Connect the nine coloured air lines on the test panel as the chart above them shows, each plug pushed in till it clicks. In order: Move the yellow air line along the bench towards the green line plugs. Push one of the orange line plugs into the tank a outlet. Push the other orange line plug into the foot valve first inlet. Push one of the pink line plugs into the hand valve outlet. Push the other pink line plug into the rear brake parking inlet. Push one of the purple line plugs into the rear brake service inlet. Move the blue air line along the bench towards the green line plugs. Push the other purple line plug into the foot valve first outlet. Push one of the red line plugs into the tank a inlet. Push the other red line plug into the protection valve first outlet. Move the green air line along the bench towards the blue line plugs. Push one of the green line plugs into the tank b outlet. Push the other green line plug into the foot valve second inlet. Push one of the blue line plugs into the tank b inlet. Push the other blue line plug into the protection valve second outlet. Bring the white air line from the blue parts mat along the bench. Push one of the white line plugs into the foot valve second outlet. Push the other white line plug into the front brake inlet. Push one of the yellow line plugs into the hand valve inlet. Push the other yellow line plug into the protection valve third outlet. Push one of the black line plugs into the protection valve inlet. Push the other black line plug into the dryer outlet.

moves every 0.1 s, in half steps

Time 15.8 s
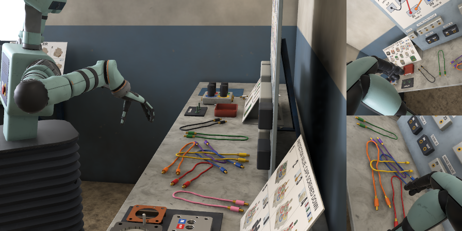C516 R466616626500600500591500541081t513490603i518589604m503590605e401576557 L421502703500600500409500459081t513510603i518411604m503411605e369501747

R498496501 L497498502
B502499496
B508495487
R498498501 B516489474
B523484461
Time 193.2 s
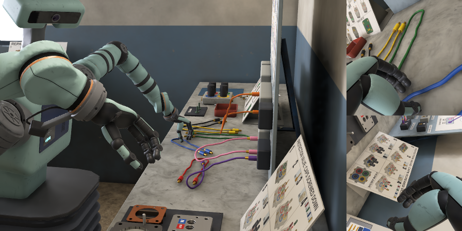C516 R485571420553579468551500586027t513520605i518559606m504559606e382543430 L510664716509599494425503434028t512481605i518440605m503441605e444567682

hold
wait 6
L497494499
L497492499
L499484498
L499472498
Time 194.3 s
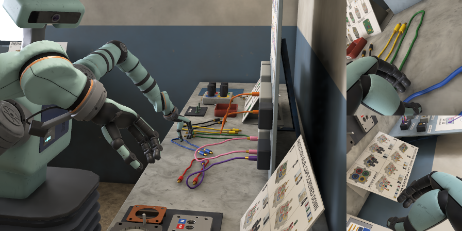C516 R485571420553579468551500586027t513520605i518559606m504559606e382543430 L510662716509599494425503434029t512482605i517440605m503440606e444566681

L498460501
L498450501
L497442499
L496440498
L496452498
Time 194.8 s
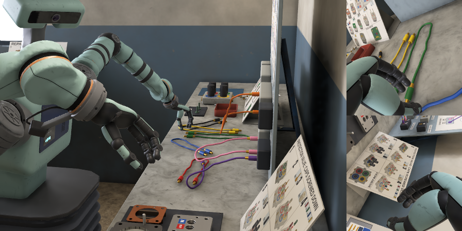C516 R485571420553579468551500586027t513520605i518559606m504559606e382543430 L510651716509599495425503434029t512482605i517440605m503440606e437559681

L496476498
hold
hold
hold
hold
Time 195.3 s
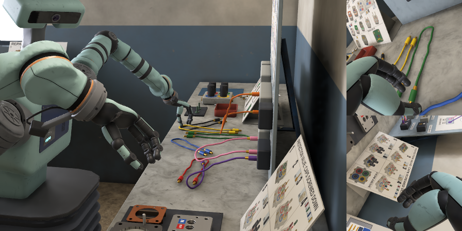C516 R485571420553579468551500586027t513520605i518559606m504559606e382544430 L510646716509599494425503434029t512482605i517440605m503440606e435557681

L500484496t500496500i500504500m500504500
L504472484t501494499i500502500m500502499
L511474452501502502500t500496500m500502500
L518480424504506502500i500501500m500501500
L522488408513514506500t500495499i500503499m500502500
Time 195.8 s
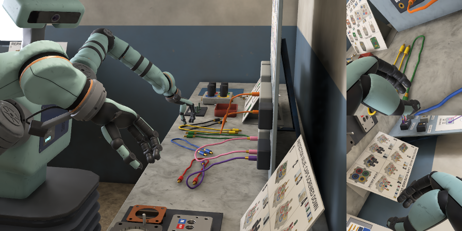C516 R485571420553579468551500586027t513520605i518559606m504559606e382543430 L513642704507600497422504437022t513477605i517442605m503443605e433555681

L525496401522524513500t500499500i500501500m500501500
L522502401527530514500t500501500i500501500
L521506402531532514500
L521508402535534512500
L521512402534534510500
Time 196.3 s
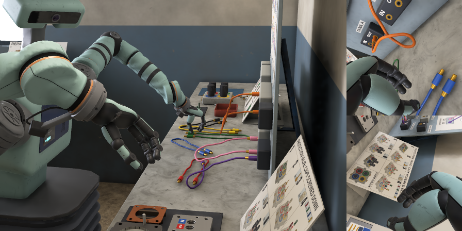C516 R485571420553579468551500586027t513520605i518559606m504559606e382543430 L519643677499597526407508464021t513477604i517444605m503444605e440558681

L518516401535534507500
L517522406535534505500
L514532422533530504500e570538477
L509538441527526503500
L503534470516518500500
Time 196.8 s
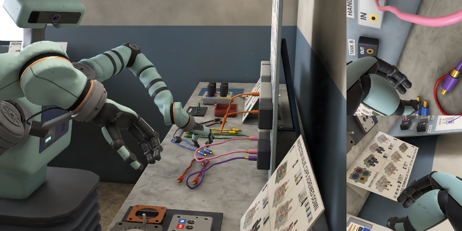C516 R485571420553579468551500586027t513520605i518559606m504559606e382543430 L524651657506585552401511495021t513477604i517444605m503444605e457568676

L499526494507508500500
L498512504
hold
hold
L498498501
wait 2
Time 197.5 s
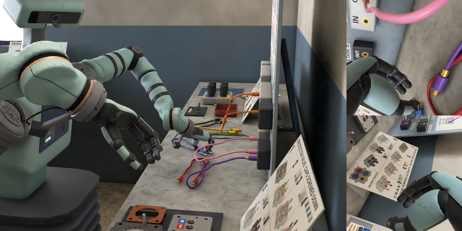C516 R485571420553579468551500586027t513520605i518559606m504559606e382543430 L524654657507584554401510497021t513477604i517444605m503444605e459571675

hold
L499498503
hold
hold
hold
L491510501
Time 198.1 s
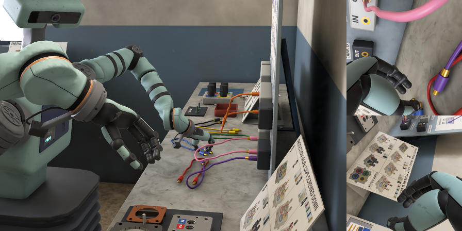C516 R485571420553579468551500586027t513520605i518559606m504559606e382543430 L524655658507584554401510497021t513477604i517444605m503444605e459571675

L487524501
L489530502499502498500
L494528501
L497522499
L498518501
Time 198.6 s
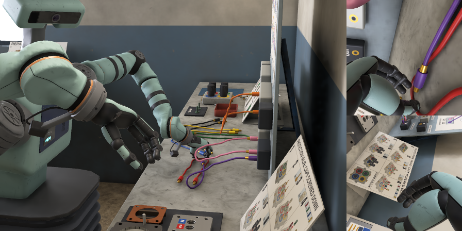C516 R485571420553579468551500586027t513520605i518559606m504559606e382543430 L522663658508584554401511497021t513477604i517444605m503444605e461575674

L498510501
L497504499
L501500497
L501498495
L502498492
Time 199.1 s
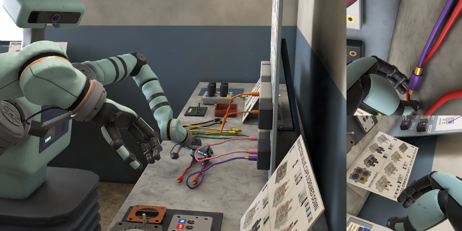C516 R485571420553579468551500586027t513520605i518559606m504559606e382543430 L523664657508584553401511497021t512477604i517444605m503444605e462576674

L503498489
L502498485
L500498481
L499498479t502501500
L500498481
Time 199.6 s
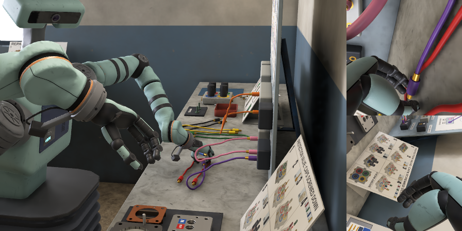C516 R485571420553579468551500586027t513520605i518559606m504559606e382543430 L524664652508584554401511497021t512477604i517444605m503444605e464578672

L500498484
L499498487
hold
L499498498
Lt502500501
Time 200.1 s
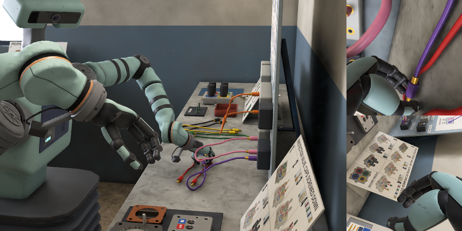C516 R485571420553579468551500586027t513520605i518559606m504559606e382543430 L524664649508584554401511497022t512478604i517444605m503444605e466579671

hold
Lt503500501
L505500501t503500500
L510500501
L509500499
L507500496
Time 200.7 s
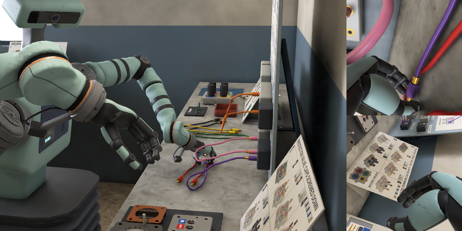C516 R484571420553579468551500586027t513520605i518559606m504559606e382543430 L525664649508584554401511497022t512479605i517444605m503444605e467579671

L501500490t503498500
L495500487
L495500487
L496500489t503500500e511500491
L496500493
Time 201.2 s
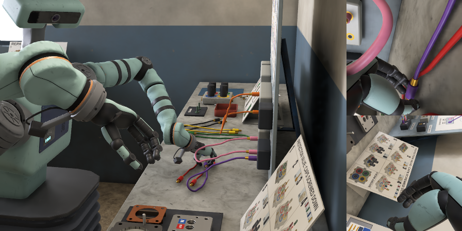C516 R485571420553579468551500586027t513520605i518559606m504559606e382543430 L525664646508584554401511498020t512476604i517444605m503444605e468580670

Lt503501500
Lt503502500
hold
Lt501499500i500502500m500503500
L500500500t500497500i500504500m500505500
Lm500505500
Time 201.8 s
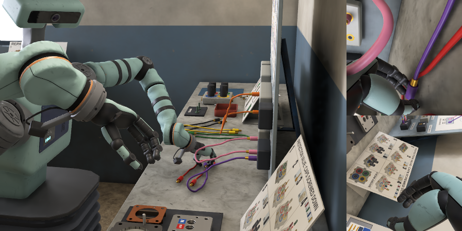C516 R485571420553579468551500586027t513520605i518559606m504559606e382543430 L525664645508584554401511497017t512476604i517445605m503446605e469579669

L501498502t500496500i501505500m500505500
Lt500497500i501505500m500505500
Lt500497500i500505500m500505500
Lt500502500i500506499m500500499
Lt500497499i500504499m500502499
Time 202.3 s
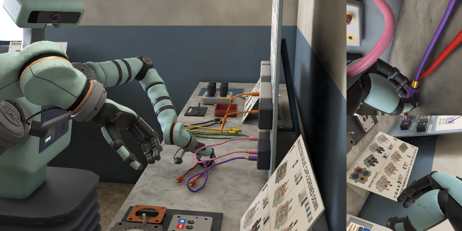C516 R485571420553579468551500586027t513520605i518559606m504559606e382543430 L526664645508584553401511497011t513474605i518449606m503451606e469579669

Lt501489497i500507497m500505498
Lt502482494i499511496m500507498
Lt502480493i499512495m500507497
hold
Li499512495
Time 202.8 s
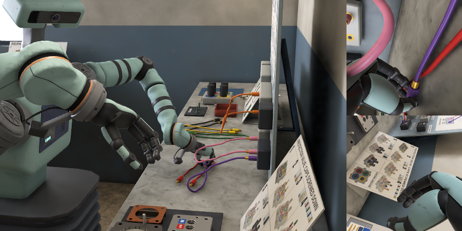C516 R485571420553579468551500586027t513520605i518559606m504559606e382543430 L525664646508584553401511497008t512472604i518451605m503453605e469579669

Lm501506497
hold
hold
L496490505
L489482509
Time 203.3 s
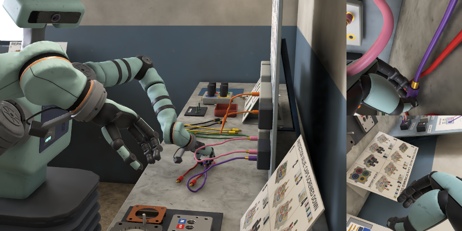C516 R485571420553579468551500586027t513520605i518559606m504559606e382543430 L525663646508584553401511497008t512472604i517451605m503453605e468579670

L485474514
L480470517
L471472517
L465478516
L461484516
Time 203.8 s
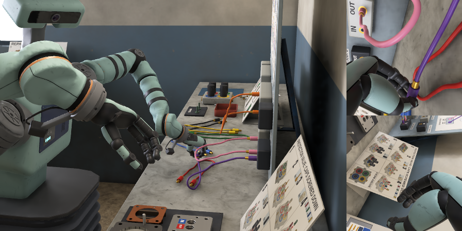C516 R485571420553579468551500586027t513520605i518559606m504559606e382543430 L519657650508584553401511498008t512472604i517451605m503453605e462573674

L456490517
L454496516
L454502516
L458508516
L463514515
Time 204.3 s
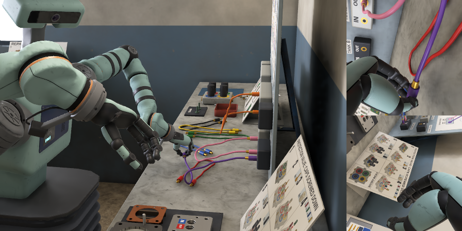C516 R485571420553579468551500586027t513520605i518559606m504559606e382543430 L506657654508584553401511498008t512472604i517451605m503453605e454571678

L470520513
L479524508
L488524503
L494518501
L494508501
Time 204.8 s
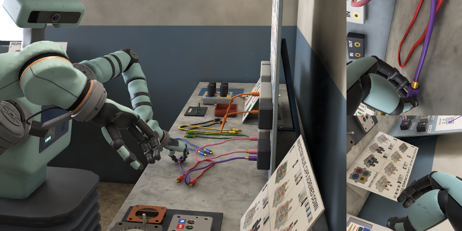C516 R485571420553579468551500586027t513520605i518559606m504559606e382543430 L502664656508584554401511497008t512472604i517451605m503453605e455574678

hold
L497498499
hold
hold
hold
Lt501486495i500509497m500504498
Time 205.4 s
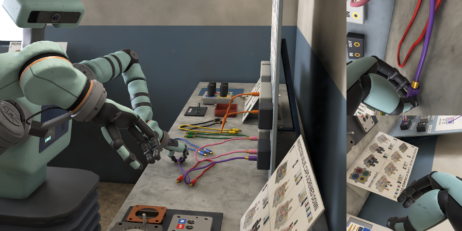C516 R485571420553579468551500586027t513520605i518559606m504559606e382543430 L502664656508584553401511497008t512472604i517451605m503453605e455574678

Lt500495499i500503499m500501500
Lt500501500i500499500m500499500
Lt500501500i500499500m500499500
Lt500502500i500499500m500498500
Lt500502500i500498500m500498500
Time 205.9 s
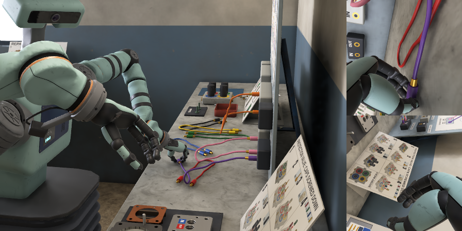C516 R485571420553579468551500586027t513520605i518559606m504559606e382543430 L502664656508584553401511497013t512475604i517448606m503451605e455574678

Lt500506500i500495500m500493500
Lt500508500i500492500m500491500
Lt500506500i500494500
Lt501503500
Lt501502500i501500500
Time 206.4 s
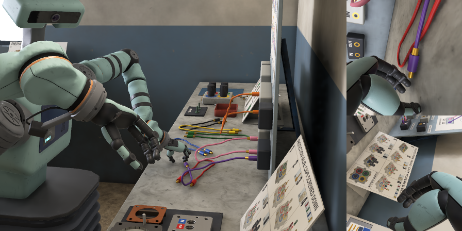C516 R485571420553579468551500586027t513520605i518559606m504559606e382543430 L502664656508584553401511497028t512481604i517440606m503441605e455574678

Lt501501500
hold
Lt501501500
hold
Lt502500500
L498496501
L498492501
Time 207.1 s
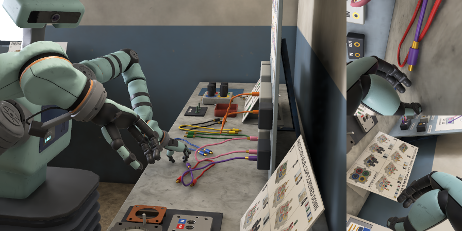C516 R485571420553579468551500586027t513520605i518559606m504559606e382543430 L502664656508584553401511497028t513482604i518441606m503441605e455574678

L500486500
L500476496t499499500
L498470492
L498468489
L500468488
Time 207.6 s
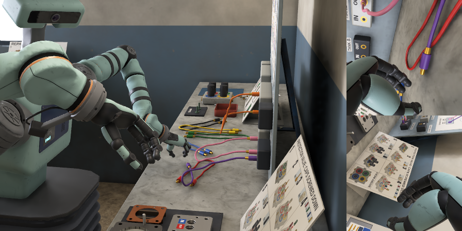C516 R485571420553579468551500586027t513520605i518559606m504559606e382543430 L502657653508584553401511497027t513481604i518441606m503441605e453571679

L499480494t500499500
L497492499
hold
hold
L528476481504490500500t500499500i500501500m501501500
L551458460509482499500t500496499i500504499m501502499e562514470
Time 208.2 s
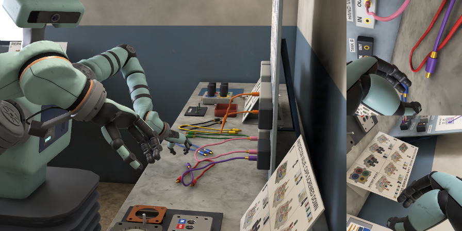C516 R485571420553579468551500586027t513520605i518559606m504559606e382543430 L503655653507584554401511496027t513480604i518441606m503441605e454570678

L540484453512482500500t500499500i500501500m500501500
L518518457511484498500
L504518475506490499500
L498504492
hold
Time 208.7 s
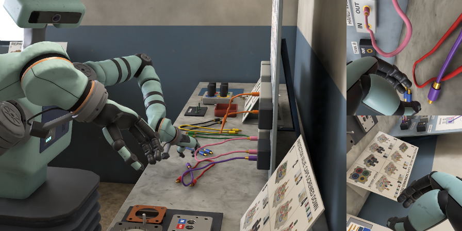C516 R485571420553579468551500586027t513520605i518559606m504559606e382543430 L510654643500579561402512484024t513479604i518442606m503442605e467577670

hold
L494514501
L491530501
L491532501
L494528501
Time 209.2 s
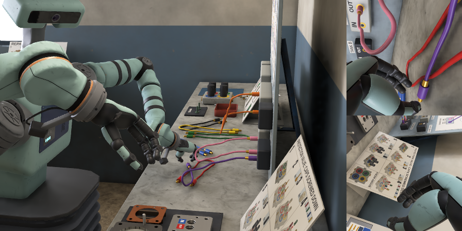C516 R485571420553579468551500586027t513520605i518559606m504559606e382543430 L509658643500579561402512484024t513479604i518442606m503442605e469581669

L498520501500500500500
L504510502
L504508502
L503508501
L501506502
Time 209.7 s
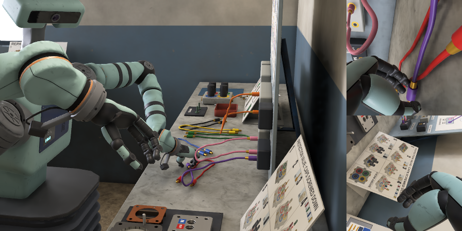C516 R485571420553579468551500586027t513520605i518559606m504559606e382543430 L509663643500579561402512484024t513479604i518442606m503442605e470584668

L499504503
L498502501
hold
hold
Lt501498501i500504500m500503500
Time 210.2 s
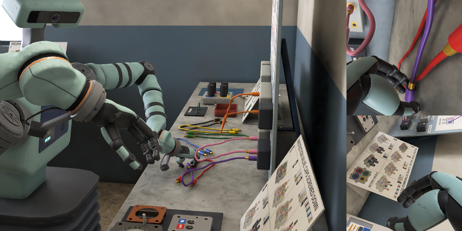C516 R484571420553579468551500586027t513520605i518559606m504559606e382543430 L510664643500579561402512484024t512479604i518442606m503442605e470584668

L499500503t501496501i500506500m500505500
L499498503i500506500m500505500
Lt501494500i500508500m500505500
Lt501493499i500508499m500505500
Lt501493500i500509499m500505500
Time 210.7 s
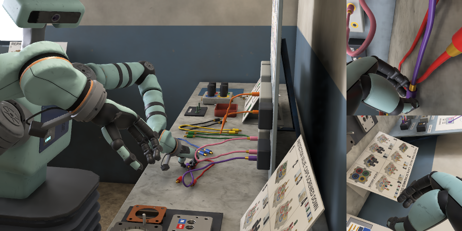C516 R485571420553579468551500586027t513520605i518559606m504559606e382543430 L510664643500579561402512484014t512474605i518447607m503448605e470584668

Lt500498500i500506499m500505500
Lt501495499i500507498m500502499
Lt501486496i499512496m501505498
Lt502479492i499516494m501507497
Lt503477491i499517493m501507497
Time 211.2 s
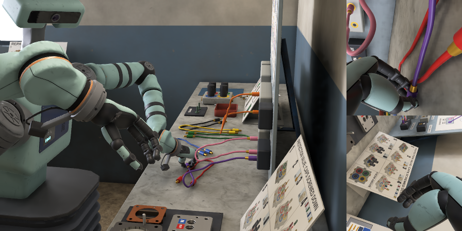C516 R485571420553579468551500586027t513520605i518559606m504559606e382543430 L510664643500579561402512484008t512472605i517451606m504452605e470584668

hold
Lt503479492
Lm500508496
hold
hold
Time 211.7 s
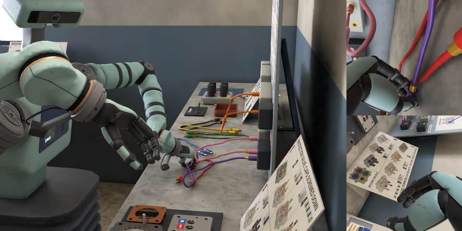C516 R485571420553579468551500586027t513520605i518559606m504559606e382543430 L510664643500579561402512484008t512472605i518451606m504452605e470584668

Lt501489496i499508497m500504498
Lt500499500i501500500m501500500
Lt500501500i500499500m500499500
L497498502t500501500i500498500m500498500
L498498501t500501500i500497500m500497500
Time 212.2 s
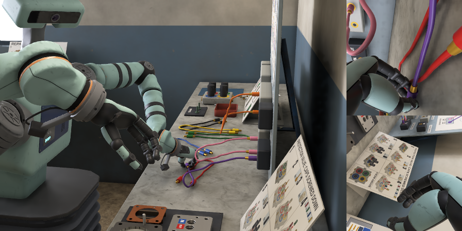C516 R485571420553579468551500586027t513520605i518559606m504559606e382543430 L510664643500579561402512484012t512474605i518449606m504451605e470584668

L498494501t500502500i500497500m500497500
L498488501t501507499i500491499m500492500
L498480501t501505499i500493499
L498466501i500496499m500495500
L498452501e494466506
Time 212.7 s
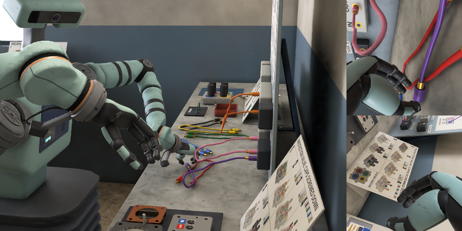C516 R485571420553579468551500586027t513520605i518559606m504559606e382543430 L510660643500579561402512484025t512479604i518441605m504442605e468581669

L498442501500498500500i500501500
L498442501
L500462500t500499500
hold
hold
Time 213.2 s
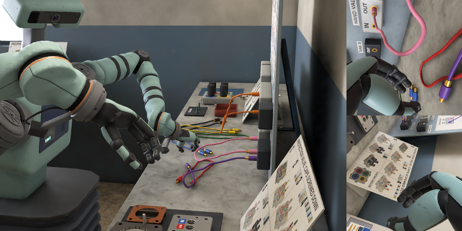C516 R485571420553579468551500586027t513520605i518559606m504559606e382543430 L510649643499579561402512483024t512479604i518442605m504442605e466574671

hold
hold
hold
hold
hold
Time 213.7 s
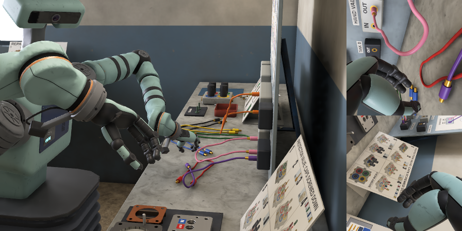C516 R485571420553579468551500586027t513520605i518559606m504559606e382543430 L510649643499579561402512483024t512479604i518442605m504442605e466574671

hold
hold
hold
hold
L495516499500498500500
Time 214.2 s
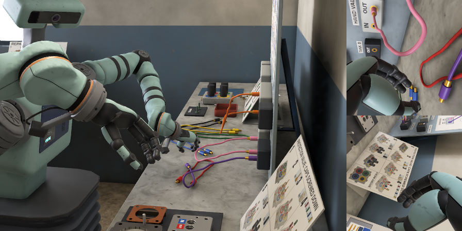C516 R485571420553579468551500586027t513520605i518559606m504559606e382543430 L510650643499579561402512483024t512479604i518442605m504442605e466574671

L491536496497496499500
L493538497497494499500
L495534499497494499500
L496530500
L496528500
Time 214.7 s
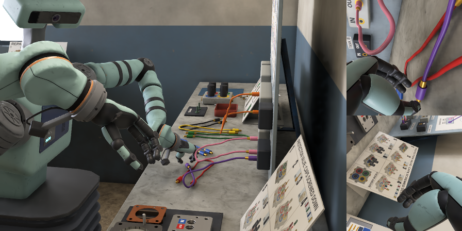C516 R485571420553579468551500586027t513520605i518559606m504559606e382543430 L508659642497580559403512479024t512479604i518442605m504442605e469581669

L499520503
L501512502
L504508502
L504506502
L501506502
